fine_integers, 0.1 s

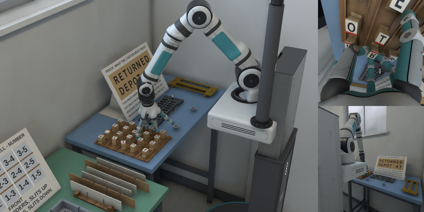R 468 150 50, -3 -19 -98, 81 -58 8, 17, tips 0 -16 147, 94 -31 143, 11 15 147, -9 12 146, -96 -31 143. Base. Camera -392 1678 1220, 41 -76 -51, -88 -47 -1
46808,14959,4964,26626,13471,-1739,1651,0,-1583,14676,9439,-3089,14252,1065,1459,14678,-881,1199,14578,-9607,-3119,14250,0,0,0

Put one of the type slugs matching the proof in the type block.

46916,14605,7875,26236,14149,-1696,182,0,-904,14356,8939,-2889,14452,645,787,14292,-544,923,14354,-10043,-3257,13985,-4,-12,1
